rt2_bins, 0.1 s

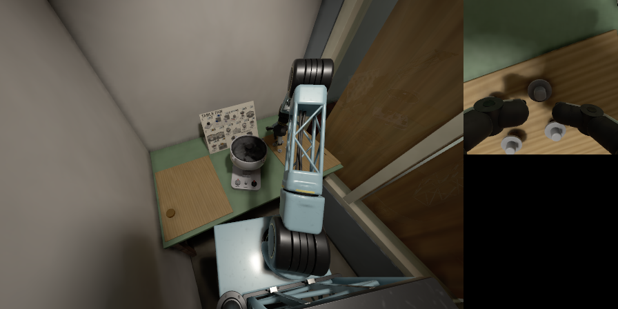R 760 -270 847, 5 -1 -100, 99 -12 5, 22, tips 0 -24 158, 30 123 159, 0 22 160, -30 118 163. Base. Camera 14 191 1700, 61 -10 -78, -16 -99 0

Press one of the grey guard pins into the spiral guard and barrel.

0 129 128 123 128 128 128 217 128 128 128 128 128 128 128 128 128 128 127 129 128 128 128
